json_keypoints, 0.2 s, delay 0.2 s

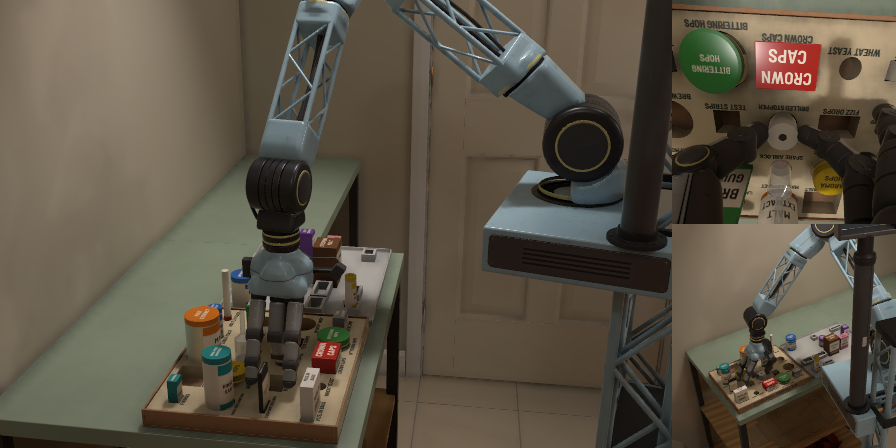R 455 402 60, 0 0 -100, -24 97 0, 29, tips 0 -28 175, 30 100 175, 0 23 177, -30 99 175. Camera -118 1474 717, 38 -86 -34, -91 -40 -1
{"arm": {"points": [454.9, 402.5, 180.1, 460.9, 378.6, 60.2, 449.1, 425.8, 60.0], "thumb": [0.0, -28.4, 175.4], "index": [30.3, 100.1, 174.6], "middle": [0.0, 23.5, 177.4], "ring": [-30.3, 98.9, 175.1]}}

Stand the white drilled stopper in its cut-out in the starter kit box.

{"arm": {"points": [454.7, 402.5, 176.2, 459.0, 385.7, 56.2, 450.7, 418.9, 56.1], "thumb": [0.0, -20.7, 173.4], "index": [30.3, 99.9, 174.6], "middle": [0.0, 11.1, 173.3], "ring": [-30.3, 98.8, 175.2]}}
